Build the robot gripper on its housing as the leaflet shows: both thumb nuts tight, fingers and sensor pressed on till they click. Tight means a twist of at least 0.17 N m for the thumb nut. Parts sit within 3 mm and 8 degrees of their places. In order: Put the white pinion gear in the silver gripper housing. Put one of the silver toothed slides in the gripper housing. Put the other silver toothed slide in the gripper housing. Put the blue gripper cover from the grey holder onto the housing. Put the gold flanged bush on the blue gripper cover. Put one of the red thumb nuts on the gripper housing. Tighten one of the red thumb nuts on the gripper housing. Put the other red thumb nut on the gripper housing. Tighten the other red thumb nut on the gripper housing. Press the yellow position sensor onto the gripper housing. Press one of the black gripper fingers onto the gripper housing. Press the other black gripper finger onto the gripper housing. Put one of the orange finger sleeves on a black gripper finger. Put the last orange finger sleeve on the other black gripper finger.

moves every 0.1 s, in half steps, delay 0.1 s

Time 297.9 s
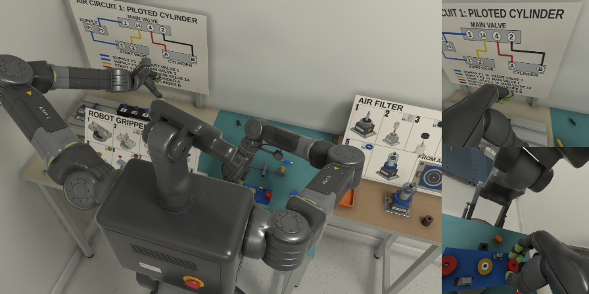C550 R515772428500600500430500429020t515528624i524563626m507564626r490540566l479539559e583704397 L448725499557581513522500402096t515512623i521394624m504394625r487393622l472396602e374651421

Rt501504499i499498499m499498499
Rt501509498i499497499m499496499r500500497l500500498
Rt501513497i499496499m500495499
R502498499500508500500t501510498m500497499r500500497l501500497
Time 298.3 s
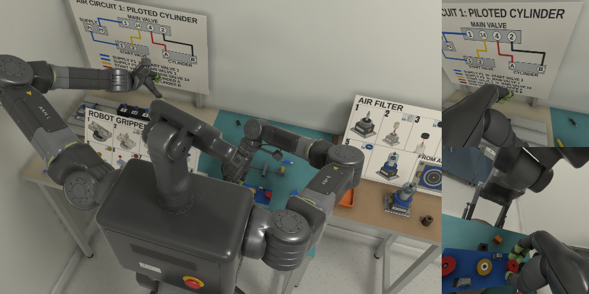C550 R515772428500600500430500429018t515528624i524562626m506562625r490540565l479539558e583704397 L448726499557581513522500402096t515512623i521394624m504394625r487393622l472396602e374651421

R502498499500532500500i499494498m500496498r500500497
R502498499500562500500r500500497l501501498
R502498499500590500500t501510498r500500497l500500498e555494446
R502498499501602502500t501511497i498493498m500495498r500500497l500500498
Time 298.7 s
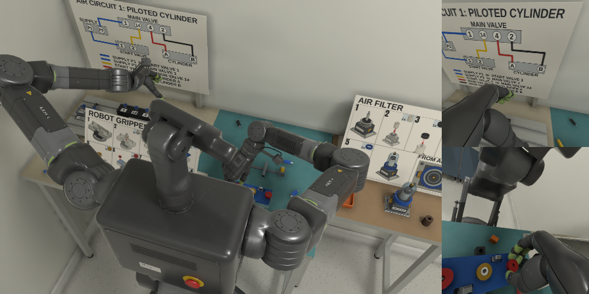C550 R515772428500600500412500453018t515529624i524562626m506562625r490540561l479540555e590704390 L448726499557581513522500402096t515512623i521394624m504394625r487393622l472396602e374651421

R502498499501596502500t501512497l500500498
R502498499501586502500t501513496i498492498m500494498r500501497l500501498e536480461
R502498499500580500500l500501498
R502498499500576500500e520500470
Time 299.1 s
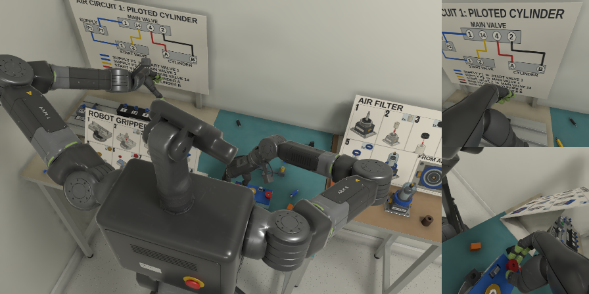C550 R515772428500600500401500516017t515530624i524562626m507562625r490540558l479540553e599700382 L448726498557581513522500402096t515512623i521394624m504394625r487393622l472396602e374651422

R500498497500572500500t501512497r500501499l500501499
R500498497500572500500
R502500499500580500500
R502500499500586500500r499501499
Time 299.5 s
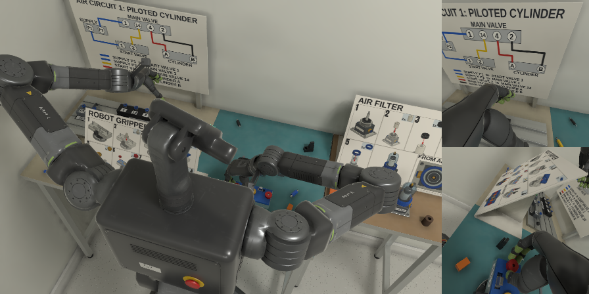C550 R515772428500600499422501563017t514529624i524561626m507562625r490541557l478541551e601707376 L448726499557581513522500402096t515512623i521394624m504394625r487393622l472396602e374651422

R502498499502596499500
R502498499502606499500
R503498500502614499500e435584524
R503498500502618499500
